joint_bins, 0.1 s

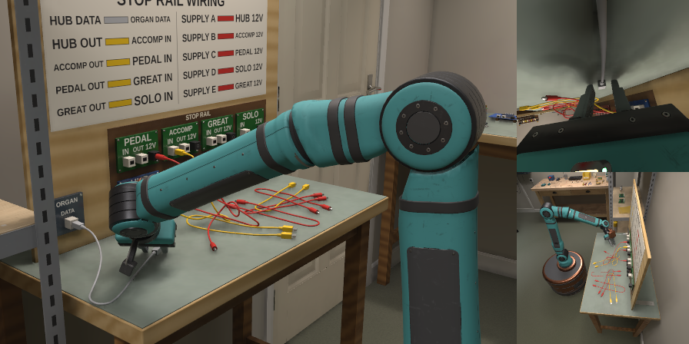R joints -3 1 117 -59 54 98, 705 -118 878, 37 -67 -64, 88 48 0, 31. Base. Camera -80 788 1374, 49 -83 -27, -86 -51 1

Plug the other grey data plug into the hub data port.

128 128 128 128 128 128 71 128 128 128
